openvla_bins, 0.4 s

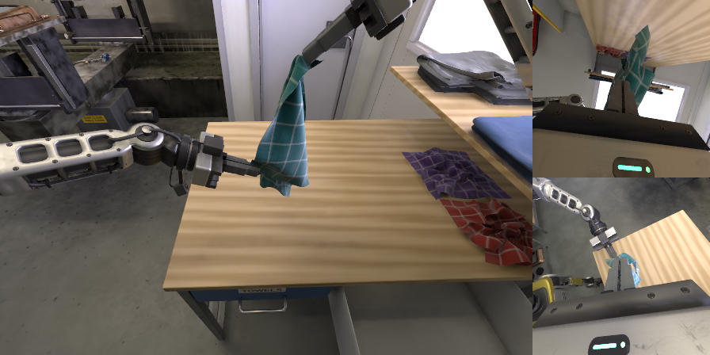R 70 -192 342, -70 38 60, 20 -70 69, 2. L -28 -17 483, 91 21 36, -11 -71 69, 2. Base. Head 0 46. Camera 1357, 0 -70 -72

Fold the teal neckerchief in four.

116 148 125 123 150 124 0 88 126 104 124 100 158 6 128 128 128 128 128
